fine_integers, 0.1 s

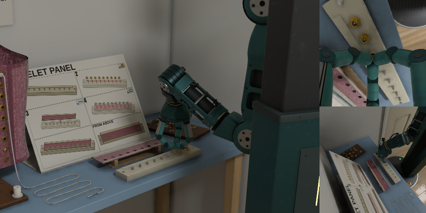R 328 122 791, 0 0 -100, -83 56 0, 3, tips 0 -10 136, 9 5 137, -9 5 136. Base. Camera -1028 729 1391, 88 -36 -30, -37 -93 3
32803,12243,79148,14644,-27741,24,341,0,-993,13640,868,501,13659,-871,503,13649,0,0,0

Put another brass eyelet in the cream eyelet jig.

32804,12246,78742,14644,-27749,13,0,0,-396,13235,68,1,13046,-76,6,13036,-16,-1,4
